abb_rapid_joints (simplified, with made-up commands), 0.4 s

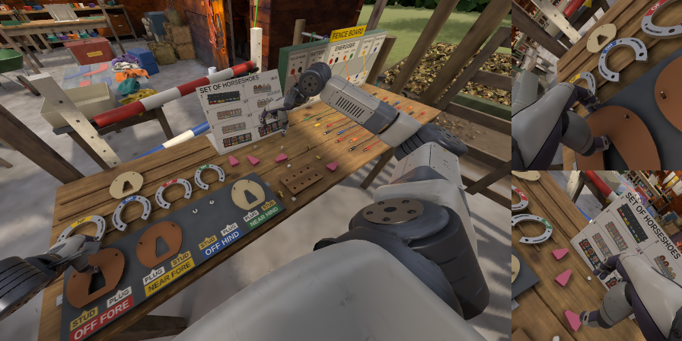R joints 40 75 -27 106 81 -69 3, 529 -401 1047, 0 0 -100, 94 34 0, 67, tips 15 6 124, 23 87 125, 6 88 125, -10 41 66, -21 39 60. L joints 56 67 -76 127 34 -68 67, 479 258 897, 1 3 -100, -100 1 0, 42, tips 15 -15 124, 24 -72 125, 7 -73 125, -10 -43 56, -22 -41 51. Torso joints 714. Base. Camera 115 -44 1423, 55 -37 -75, -55 -83 0
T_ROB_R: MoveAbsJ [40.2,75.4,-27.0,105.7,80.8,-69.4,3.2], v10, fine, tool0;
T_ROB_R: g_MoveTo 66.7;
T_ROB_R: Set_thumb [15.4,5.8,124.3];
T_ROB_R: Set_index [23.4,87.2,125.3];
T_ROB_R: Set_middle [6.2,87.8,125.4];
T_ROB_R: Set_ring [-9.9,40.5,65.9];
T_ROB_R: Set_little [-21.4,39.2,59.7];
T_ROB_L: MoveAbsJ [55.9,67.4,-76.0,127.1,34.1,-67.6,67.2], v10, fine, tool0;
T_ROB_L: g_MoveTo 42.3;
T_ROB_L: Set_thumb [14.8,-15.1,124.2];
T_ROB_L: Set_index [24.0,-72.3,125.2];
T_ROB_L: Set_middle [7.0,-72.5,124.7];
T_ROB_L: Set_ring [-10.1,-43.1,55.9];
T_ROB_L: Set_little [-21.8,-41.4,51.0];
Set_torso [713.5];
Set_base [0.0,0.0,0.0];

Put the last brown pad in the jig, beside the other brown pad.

T_ROB_R: MoveAbsJ [40.5,75.0,-27.1,105.5,80.6,-69.7,3.2], v10, fine, tool0;
T_ROB_R: g_MoveTo 67.2;
T_ROB_R: Set_thumb [15.5,5.9,124.4];
T_ROB_R: Set_index [23.4,88.1,125.3];
T_ROB_R: Set_ring [-9.9,39.9,66.3];
T_ROB_R: Set_little [-21.1,39.2,59.9];
T_ROB_L: MoveAbsJ [55.1,67.0,-76.3,126.2,33.3,-66.9,67.3], v20, fine, tool0;
T_ROB_L: g_MoveTo 27.5;
T_ROB_L: Set_thumb [16.0,-33.9,121.2];
T_ROB_L: Set_index [23.0,-64.9,124.3];
T_ROB_L: Set_middle [6.6,-62.6,121.4];
T_ROB_L: Set_ring [-10.2,-43.4,55.7];
T_ROB_L: Set_little [-21.3,-41.4,51.0];
Set_base [0.0,0.2,0.0];
